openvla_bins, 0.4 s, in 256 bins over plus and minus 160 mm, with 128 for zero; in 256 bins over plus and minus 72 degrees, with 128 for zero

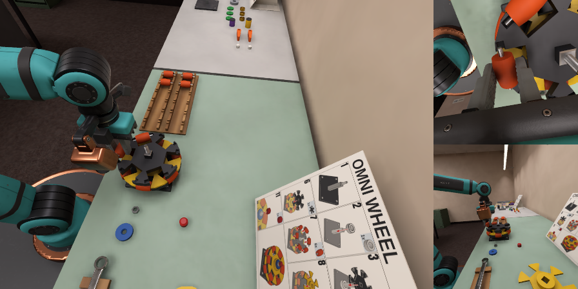R -255 12 582, -5 60 80, 99 10 -1, 26. Camera 581, 5 -60 -80

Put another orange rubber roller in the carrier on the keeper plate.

127 135 137 128 128 128 0
